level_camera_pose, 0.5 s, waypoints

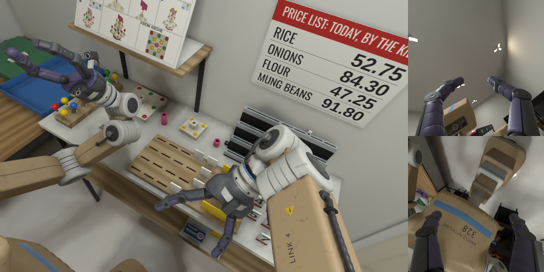R 25 460 135, -57 76 -31, 79 42 -45, 126, tips 0 -74 146, 0 74 147. L -266 237 346, -43 -83 -37, -90 41 13, 46, tips 0 31 146, 0 -31 147. Base. Camera 1617, 9 77 63, 99 -12 0
R506615284443576469579542455126t500500500i500500500 L434559336457417463410541513046t500500500i500500500 B500500500

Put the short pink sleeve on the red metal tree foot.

R507617284440575471574537444126 L444572320480417448402515513046t500501500
